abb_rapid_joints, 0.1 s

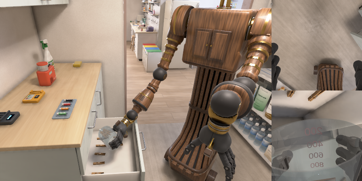R joints 16 7 37 -11 18 -67, 673 -315 166, 94 -1 -33, 5 99 11, 76, tips 0 -52 144, 23 42 146, 0 42 146, -23 42 147. L joints 50 0 58 0 -108 90, 699 237 442, 0 0 -100, 0 -100 0, 126, tips 0 76 145, 23 -74 147, 0 -74 147, -23 -74 147. Torso joints 782. Camera 1178 305 922, -69 -56 -46, -64 77 2
T_ROB_R: MoveAbsJ [16.2,6.7,36.7,-10.8,18.1,-67.2], vmax, fine, tool0;
T_ROB_R: g_MoveTo 76.2;
T_ROB_R: Set_thumb [0.0,-52.1,144.4];
T_ROB_R: Set_index [23.0,41.7,146.5];
T_ROB_R: Set_middle [0.0,41.8,146.3];
T_ROB_R: Set_ring [-23.0,41.7,146.5];
T_ROB_L: MoveAbsJ [50.0,0.0,58.1,0.0,-108.1,90.0], vmax, fine, tool0;
T_ROB_L: g_MoveTo 126.1;
T_ROB_L: Set_thumb [0.0,75.8,144.9];
T_ROB_L: Set_index [23.0,-74.1,146.5];
T_ROB_L: Set_middle [0.0,-74.1,146.5];
T_ROB_L: Set_ring [-23.0,-74.1,146.5];
Set_torso [781.8];

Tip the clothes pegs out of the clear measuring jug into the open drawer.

T_ROB_R: MoveAbsJ [16.1,6.7,36.9,-10.8,17.9,-67.2], vmax, fine, tool0;
T_ROB_R: g_MoveTo 63.0;
T_ROB_R: Set_thumb [0.0,-47.6,145.9];
T_ROB_R: Set_index [23.0,38.2,146.4];
T_ROB_R: Set_middle [0.0,38.3,146.3];
T_ROB_R: Set_ring [-23.0,38.1,146.5];
T_ROB_L: MoveAbsJ [49.9,0.0,58.2,0.0,-108.1,90.0], vmax, fine, tool0;
